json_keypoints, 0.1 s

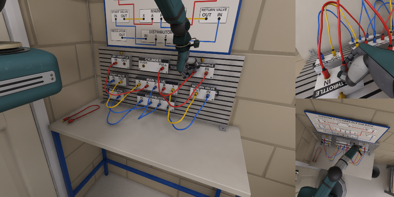R 716 -240 280, 61 -59 -53, -15 57 -81, 1, tips 20 35 105, 19 58 108, 7 45 62. Camera -59 -391 466, 81 43 -39, 47 -88 2
{"arm": {"points": [642.4, -169.9, 342.9, 717.5, -246.4, 288.0, 714.4, -234.5, 271.1], "thumb": [20.1, 35.3, 105.5], "index": [18.5, 57.6, 107.7], "middle": [6.5, 44.8, 62.5]}}

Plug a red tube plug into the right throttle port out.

{"arm": {"points": [653.5, -169.5, 344.4, 728.7, -246.1, 289.7, 725.8, -234.7, 273.5], "thumb": [19.2, 53.1, 95.5], "index": [22.9, 37.6, 94.2], "middle": [6.5, 44.6, 62.6]}}
